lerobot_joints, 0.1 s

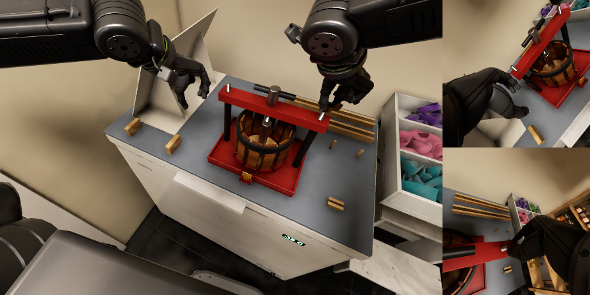R joints 142 11 -133 104 104 -77 122, 503 -96 269, 0 0 -100, 65 -76 0, 6, tips 13 27 104, 13 53 105, 6 38 53, -9 35 47, -18 35 43. L joints 129 65 -116 129 85 -58 41, 455 190 253, 1 0 -100, -91 42 -1, 39, tips 13 -13 105, 20 -64 105, 5 -65 105, -9 -34 55, -18 -33 50. Torso joints 733. Base. Head 17 52. Camera 125 23 546, 58 18 -79, 29 -96 0
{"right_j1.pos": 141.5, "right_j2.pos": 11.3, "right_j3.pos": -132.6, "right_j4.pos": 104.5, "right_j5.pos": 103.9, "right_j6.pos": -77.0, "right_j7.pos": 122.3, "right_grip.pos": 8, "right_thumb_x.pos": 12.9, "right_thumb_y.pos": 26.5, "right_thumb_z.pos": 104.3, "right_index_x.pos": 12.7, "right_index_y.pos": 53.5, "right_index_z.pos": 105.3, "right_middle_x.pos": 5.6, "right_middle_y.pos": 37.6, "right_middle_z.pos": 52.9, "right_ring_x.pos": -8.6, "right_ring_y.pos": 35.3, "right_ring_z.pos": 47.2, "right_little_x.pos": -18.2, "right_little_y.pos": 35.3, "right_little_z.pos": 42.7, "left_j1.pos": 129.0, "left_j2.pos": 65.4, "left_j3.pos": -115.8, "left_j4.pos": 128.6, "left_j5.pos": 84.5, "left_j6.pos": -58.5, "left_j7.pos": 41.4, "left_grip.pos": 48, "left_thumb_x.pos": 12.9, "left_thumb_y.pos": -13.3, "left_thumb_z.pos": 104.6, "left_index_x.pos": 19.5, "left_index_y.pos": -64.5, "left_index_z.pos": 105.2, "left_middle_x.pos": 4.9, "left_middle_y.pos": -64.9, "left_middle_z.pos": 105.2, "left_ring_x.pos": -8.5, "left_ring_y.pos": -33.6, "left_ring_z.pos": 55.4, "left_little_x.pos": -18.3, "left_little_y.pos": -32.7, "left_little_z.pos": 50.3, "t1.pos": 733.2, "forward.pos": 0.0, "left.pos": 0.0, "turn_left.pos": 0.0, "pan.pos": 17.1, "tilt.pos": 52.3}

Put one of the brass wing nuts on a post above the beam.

{"right_j1.pos": 141.6, "right_j2.pos": 11.2, "right_j3.pos": -132.7, "right_j4.pos": 104.6, "right_j5.pos": 103.7, "right_j6.pos": -77.0, "right_j7.pos": 122.6, "right_grip.pos": 0, "right_thumb_x.pos": 13.9, "right_thumb_y.pos": 37.7, "right_thumb_z.pos": 101.2, "right_index_x.pos": 14.7, "right_index_y.pos": 42.7, "right_index_z.pos": 102.0, "right_middle_x.pos": 5.6, "right_middle_y.pos": 37.2, "right_middle_z.pos": 53.6, "right_ring_x.pos": -8.8, "right_ring_y.pos": 35.5, "right_ring_z.pos": 47.0, "right_little_x.pos": -17.8, "right_little_y.pos": 35.3, "right_little_z.pos": 42.6, "left_j1.pos": 129.0, "left_j2.pos": 65.4, "left_j3.pos": -115.9, "left_j4.pos": 128.6, "left_j5.pos": 84.5, "left_j6.pos": -58.5, "left_j7.pos": 41.4, "left_grip.pos": 48, "left_thumb_x.pos": 13.0, "left_thumb_y.pos": -12.5, "left_thumb_z.pos": 104.6, "left_index_x.pos": 19.5, "left_index_y.pos": -64.6, "left_index_z.pos": 105.2, "left_middle_x.pos": 4.9, "left_middle_y.pos": -65.4, "left_middle_z.pos": 105.1, "left_ring_x.pos": -8.6, "left_ring_y.pos": -33.7, "left_ring_z.pos": 55.6, "left_little_x.pos": -18.1, "left_little_y.pos": -32.7, "left_little_z.pos": 50.4, "t1.pos": 733.2, "forward.pos": 0.0, "left.pos": 0.0, "turn_left.pos": 0.0, "pan.pos": 17.0, "tilt.pos": 52.3}
